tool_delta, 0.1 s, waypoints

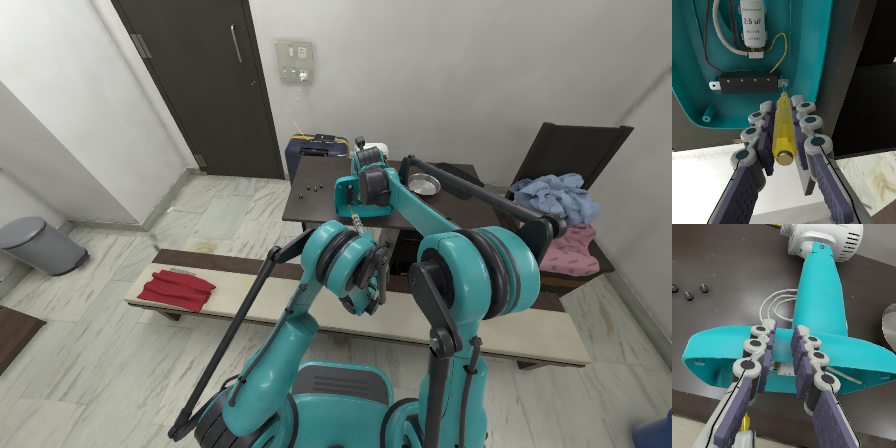R 93 554 712, 3 69 72, 100 -1 -2, 17. L 77 698 598, -19 19 96, 22 96 -14, 14. Camera 766, 0 77 64, 100 0 0

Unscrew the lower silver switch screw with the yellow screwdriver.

R499501501499499500500 L500501503500500528486
